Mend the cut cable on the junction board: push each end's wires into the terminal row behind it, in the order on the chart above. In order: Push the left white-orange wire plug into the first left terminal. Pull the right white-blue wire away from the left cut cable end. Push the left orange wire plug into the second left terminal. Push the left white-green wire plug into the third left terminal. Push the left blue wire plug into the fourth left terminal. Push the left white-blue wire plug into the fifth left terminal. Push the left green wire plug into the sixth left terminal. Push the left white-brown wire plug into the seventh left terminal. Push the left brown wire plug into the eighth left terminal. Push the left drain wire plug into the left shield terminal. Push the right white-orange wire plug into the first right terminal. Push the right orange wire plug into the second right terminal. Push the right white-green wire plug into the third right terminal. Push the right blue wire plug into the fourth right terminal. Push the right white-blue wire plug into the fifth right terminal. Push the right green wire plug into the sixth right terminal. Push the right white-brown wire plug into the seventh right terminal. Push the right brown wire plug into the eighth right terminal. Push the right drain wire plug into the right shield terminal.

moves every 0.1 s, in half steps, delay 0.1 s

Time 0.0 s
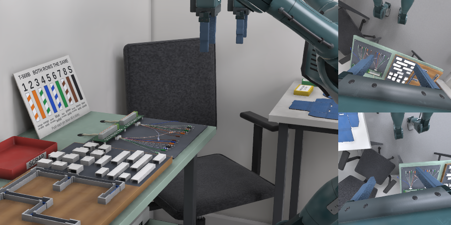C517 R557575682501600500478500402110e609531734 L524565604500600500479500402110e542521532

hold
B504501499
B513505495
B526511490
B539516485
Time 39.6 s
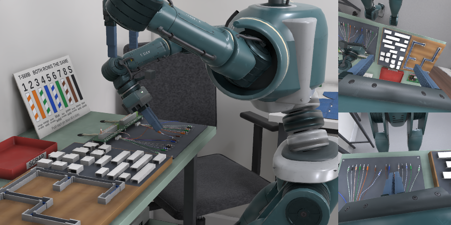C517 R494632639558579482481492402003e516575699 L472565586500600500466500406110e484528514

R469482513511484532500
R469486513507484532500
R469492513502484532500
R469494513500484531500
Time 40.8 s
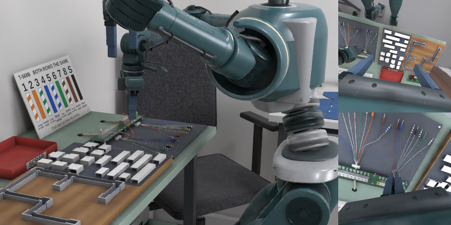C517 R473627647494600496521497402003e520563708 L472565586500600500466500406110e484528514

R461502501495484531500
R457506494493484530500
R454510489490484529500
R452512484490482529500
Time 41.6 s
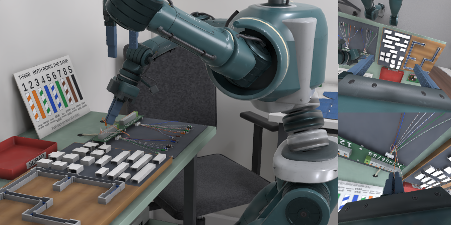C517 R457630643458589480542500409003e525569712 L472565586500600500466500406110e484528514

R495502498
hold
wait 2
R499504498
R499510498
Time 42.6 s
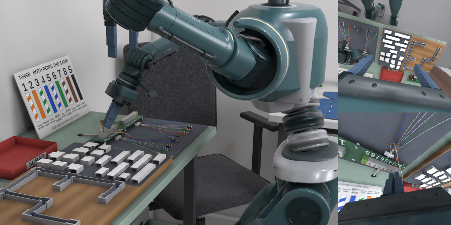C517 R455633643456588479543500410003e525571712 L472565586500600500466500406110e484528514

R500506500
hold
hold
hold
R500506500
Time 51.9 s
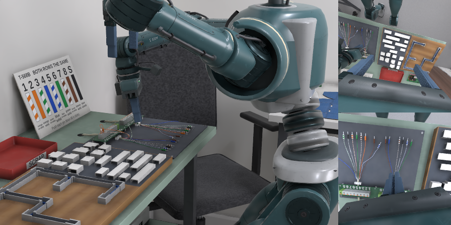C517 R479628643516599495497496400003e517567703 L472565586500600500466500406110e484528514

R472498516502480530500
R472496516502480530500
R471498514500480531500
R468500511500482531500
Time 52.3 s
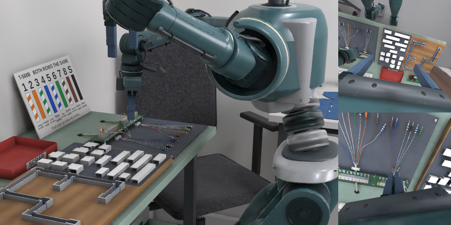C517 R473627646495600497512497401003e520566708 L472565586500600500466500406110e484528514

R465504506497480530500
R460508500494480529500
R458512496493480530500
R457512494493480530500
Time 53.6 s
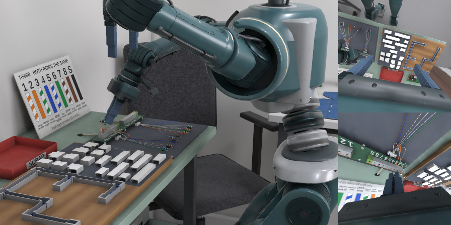C517 R456631645455587481540500408003e527572714 L472565586500600500466500406110e484528514

hold
R500502500
R500506500
R500510500
R500512500
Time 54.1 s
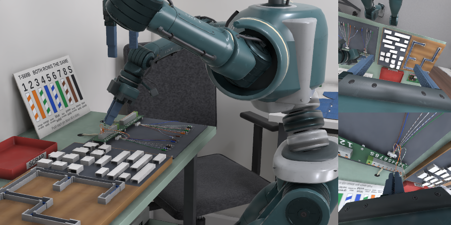C517 R456632645455587481540500408003e527572714 L472565586500600500466500406110e484528514

R500512500
R500510500
R500508500
hold
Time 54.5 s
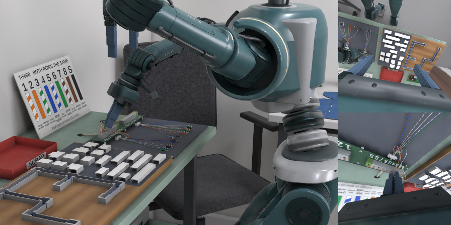C517 R456634645455587481540500408003e527573714 L472565586500600500466500406110e484528514

R500504500500498500500
R500504500
hold
hold
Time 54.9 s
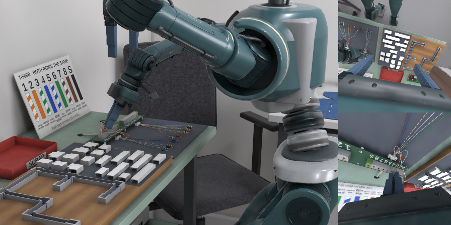C517 R456634645455587480541500409003e527574714 L472565586500600500466500406110e484528514

hold
R500508500
R500512500
R500514500
R500516500
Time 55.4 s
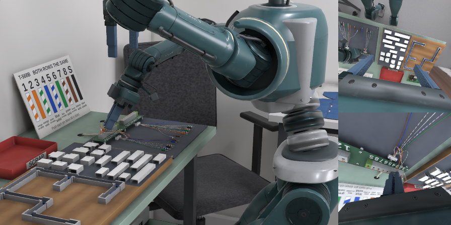C517 R456635645455587480541500409003e527574714 L472565586500600500466500406110e484528514

hold
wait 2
R500506500
R500502500
R500500500
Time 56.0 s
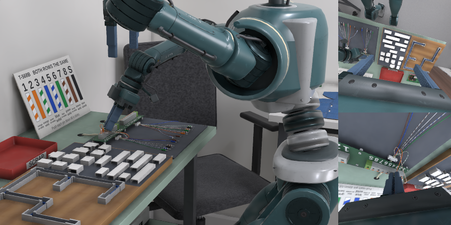C517 R456635645455587480541500409003e527575714 L472565586500600500466500406110e484528514

R500498500
hold
R500498500500500500510
R500498500500500500507
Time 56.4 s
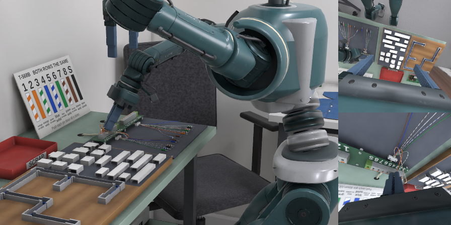C517 R456635645455587480541500409004e527574714 L472565586500600500466500406110e484528514

hold
hold
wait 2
R505490502503506492500
R513478503505512484500
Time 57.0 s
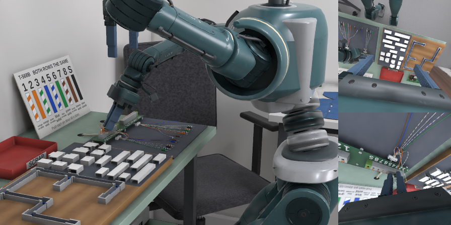C517 R456635645456587480540500408010e527574714 L472565586500600500466500406110e484528514

R516472501508516476500
R522476500507516470500
R527482500507518468500
R533490499506518466500
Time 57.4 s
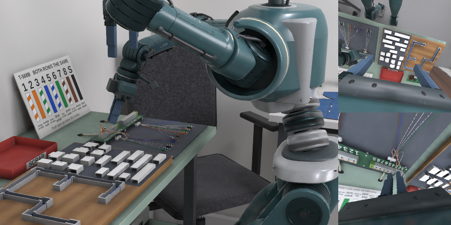C517 R460630646471595489530499405010e523569710 L472565586500600500466500406110e484528514

R534494497506518466500
R534496497506518466500
R534496497506518466500
R535496498506520466500
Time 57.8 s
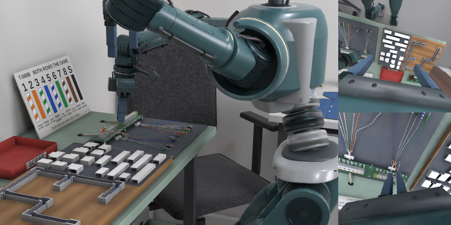C517 R467628646493600496516497401010e519567706 L472565586500600500466500406110e484528514

R535496498506520466500
R534496497505518464500
R532500498501518466500
R532506498499518467500
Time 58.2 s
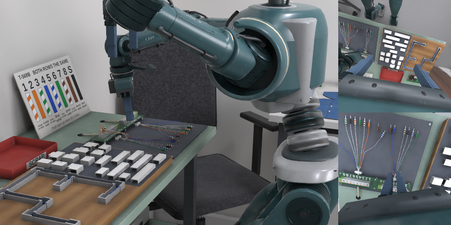C517 R474627645518598499502499400010e516566701 L472565586500600500466500406110e484528514

R532512498497518466500
R532514498494518465500
R532514498494518465500
R532514498495518467500
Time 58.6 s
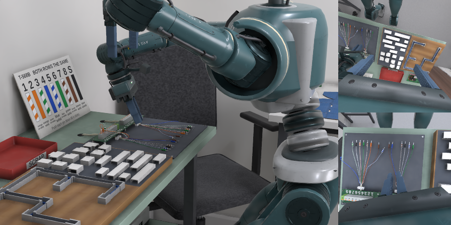C517 R481630645541591493488497401010e514570698 L472565586500600500466500406110e484528514

R532516498495518467500
R533516499494520465500e503524496
R532516498492520466500
R530516498493518468500
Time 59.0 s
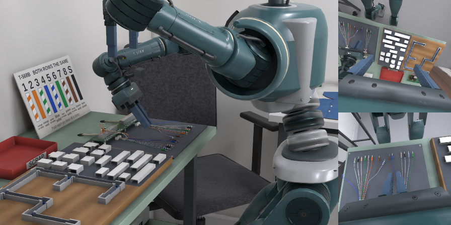C517 R488633644560578483474498403010e514576697 L472565586500600500466500406110e484528514

R530518498491518469500
R529518499489518470500
R525516501489516474500
R518514500492512479500
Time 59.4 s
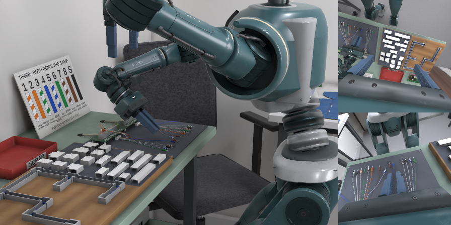C517 R494636644573561469462499408010e516583697 L472565586500600500466500406110e484528514

R511508499497506488500
R506504499497502495500
hold
hold
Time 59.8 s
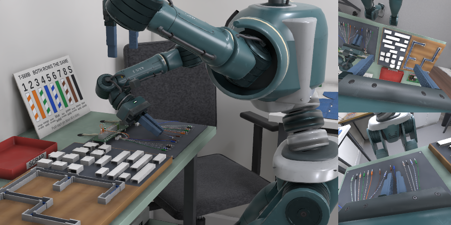C517 R496638644576555464458500409010e518587697 L472565586500600500466500406110e484528514

hold
R511502495505502496500
R523504489508502489500
R534506483511502486500
R536506482513502485500
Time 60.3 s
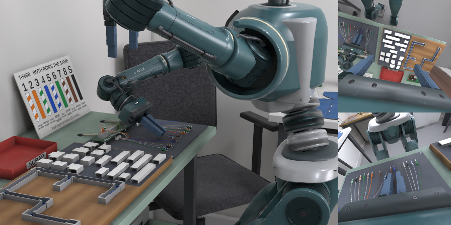C517 R498638643577553465457504410010e518587697 L472565586500600500466500406110e484528514

R531508485510502488500
R519510489505500491500
R511510495
R504508498
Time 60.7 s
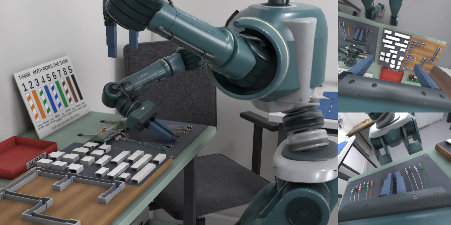C517 R504640640581548468457513411010e519590697 L472565586500600500466500406110e484528514

R502506499
hold
hold
hold
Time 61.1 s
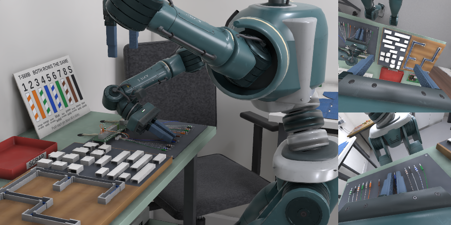C517 R505641639582548468457513411010e519590696 L472565586500600500466500406110e484528514

R500504500501500502489
hold
hold
hold
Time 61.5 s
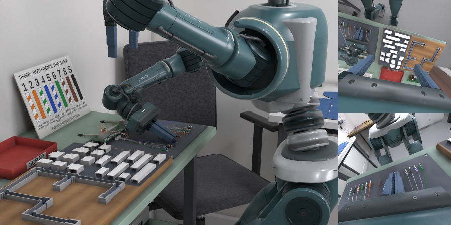C517 R505641639582548468457514411004e519590696 L472565586500600500466500406110e484528514

R498502501501500502500
R495496503502496508500
R490486503504490518500
R482478504504482527500
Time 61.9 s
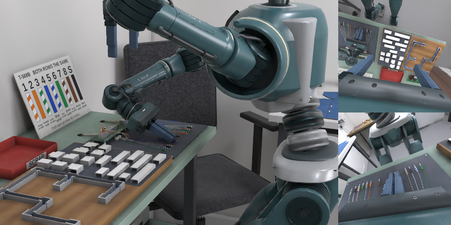C517 R505640640581550469458513410003e519590697 L472565586500600500466500406110e484528514

R477474507506480530500
R473474509504480531500
R471476510504480531500
R469478509502480532500e491456504
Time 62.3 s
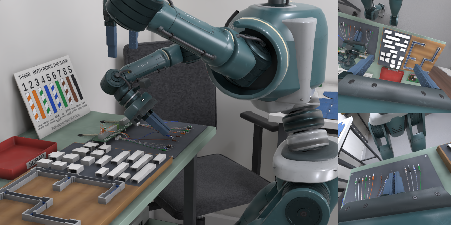C517 R500636641573566481468509406003e517582698 L472565586500600500466500406110e484528514

R469476509502480532500
R470478511502480532500
R470480511502480532500
R467486510501482533500
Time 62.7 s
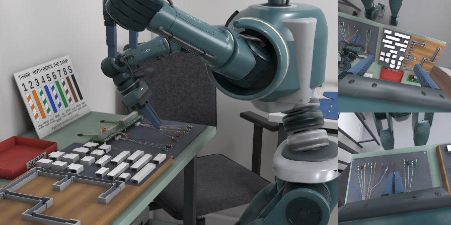C517 R494631643557582492480504402003e515574699 L472565586500600500466500406110e484528514

R467490510501482533500
R467492510498482532500
R468494511498482532500
R468496511496482533500
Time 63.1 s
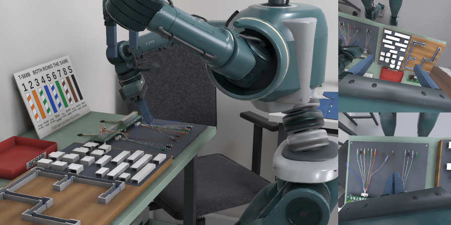C517 R487629645537593498493501400003e516569701 L472565586500600500466500406110e484528514

R467498510496482533500
R465498510497482535500
R465496510497482535500
R465496510496482533500
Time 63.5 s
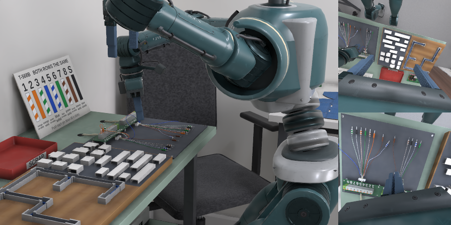C517 R480628647514599499506498400003e519566706 L472565586500600500466500406110e484528514

R465496510496484533500
R464498509496484533500
R463500507496482533500
R460506504494482534500
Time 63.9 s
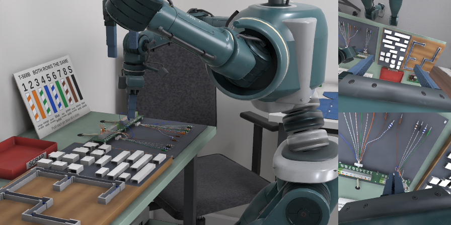C517 R472627649490599496519498402003e523566711 L472565586500600500466500406110e484528514

R458510501492482533500
R456512497491482531500
R456514497491482531500
R463512498493486526500
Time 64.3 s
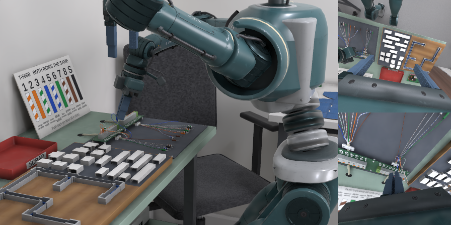C517 R464629649468594488532499405003e527569715 L472565586500600500466500406110e484528514

R474510497494490519500
R483504497496494511500
R491502500498498505500
hold
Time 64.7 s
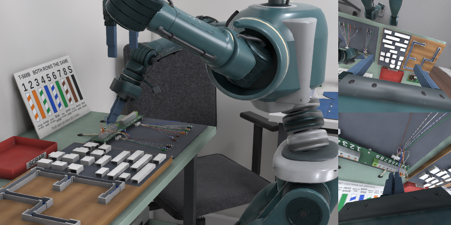C517 R458631648456588481540500408003e529573716 L472565586500600500466500406110e484528514

R500500500
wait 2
R500504500
R500508500
R502510499
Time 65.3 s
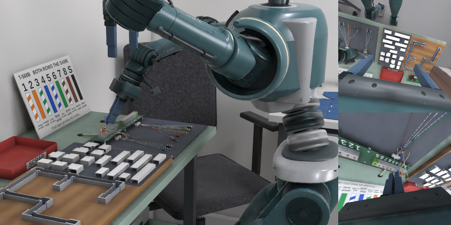C517 R458631648456587481540500408003e529573716 L472565586500600500466500406110e484528514

R502510499
R502510499
R500510500
R500508500
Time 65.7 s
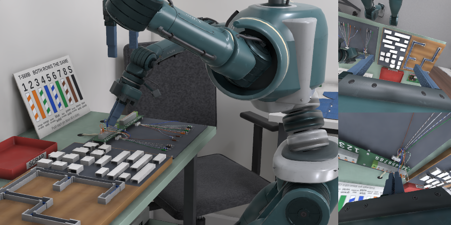C517 R458633648456588481540500408003e529574716 L472565586500600500466500406110e484528514

R500508500
hold
hold
hold
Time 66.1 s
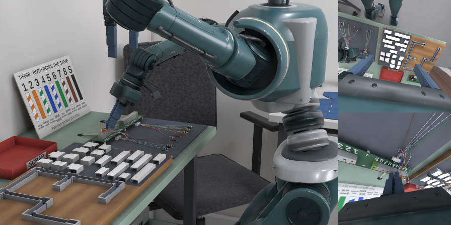C517 R458634648455587481540500408003e529574716 L472565586500600500466500406110e484528514

R500508500
R500512500
R500514500
R500514500
R500510500
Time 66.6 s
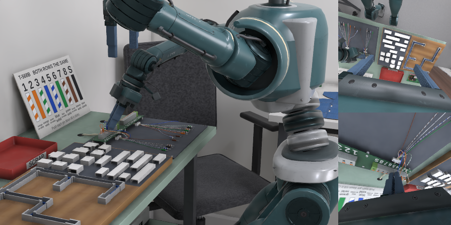C517 R458635648455587481540500408003e529575716 L472565586500600500466500406110e484528514

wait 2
R500506500
R500502500
R500500500
hold
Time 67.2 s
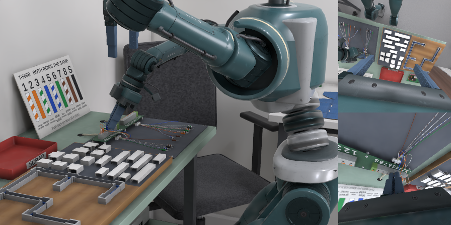C517 R458635648455587481540500408003e529575716 L472565586500600500466500406110e484528514

R500498500
R500498500500498500510
R500498500500498500507
R500498500500500500500
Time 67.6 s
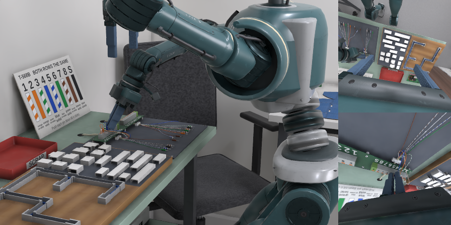C517 R458635648456588480541500409010e529575716 L472565586500600500466500406110e484528514

R500500500
hold
hold
R505490502503504492500
R512480501505510484500
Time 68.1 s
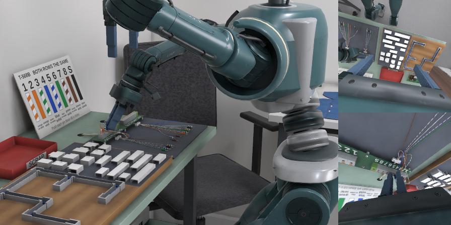C517 R458635648456588481540500408010e529575716 L472565586500600500466500406110e484528514

R515472499508514476500
R522474496509516469500
R524482490508516467500
R526490485506518466500
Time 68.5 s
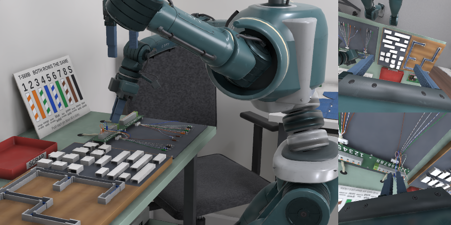C517 R461630648472595490531499405010e525570712 L472565586500600500466500406110e484528514

R527494482506518466500
R529492481506518466500
R528494480506516466500
R528496480506516466500
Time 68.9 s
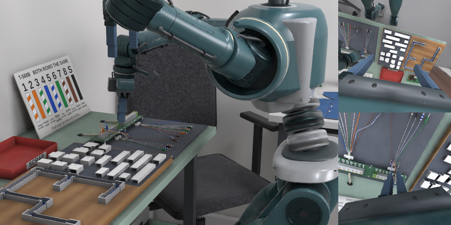C517 R467628644494600496518497402010e518567705 L472565586500600500466500406110e484528514

R526496481506516466500
R527496482506516466500
R527502482504518467500
R528508480501518466500
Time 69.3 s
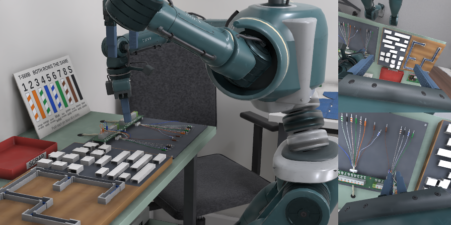C517 R473627641519598500506499400010e513567697 L472565586500600500466500406110e484528514

R526512481498518465500
R527512482497516466500
R527514482495516467500
R524514481495516467500
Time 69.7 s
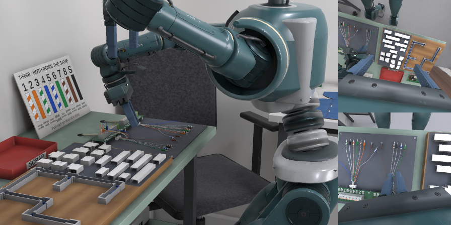C517 R478630637542591495493498400010e511571690 L472565586500600500466500406110e484528514

R524516481495518467500
R526516481497518466500
R527516482495516467500
R525516483495516467500e498520479
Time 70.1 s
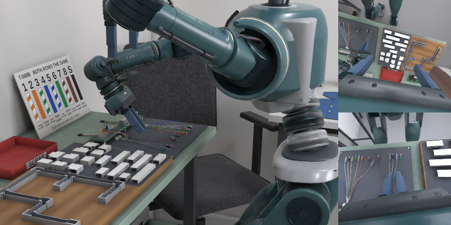C517 R484633633561578486480499402010e510577685 L472565586500600500466500406110e484528514

R523518484493518468500e497516481
R521520483491518469500e500524482
R518518487491514473500
R515512490493510481500
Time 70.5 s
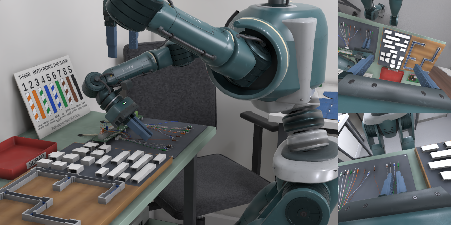C517 R488637629575561474467500405010e509582681 L472565586500600500466500406110e484528514

R508506494495506489500
R504504498
hold
R500500500502500499500
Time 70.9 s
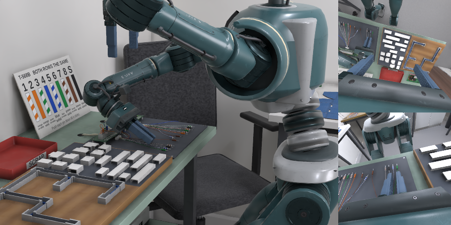C517 R490638628578555470464499407010e510586680 L472565586500600500466500406110e484528514

hold
hold
R515502495498502496503
R529504490497502495500
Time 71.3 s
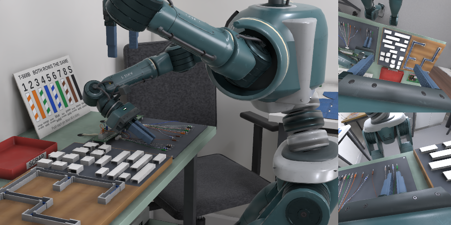C517 R490638628578554470464500407010e510586679 L472565586500600500466500406110e484528514

R539506490496502493500
R539508488496502493500
R530508489496502493496
R517508494
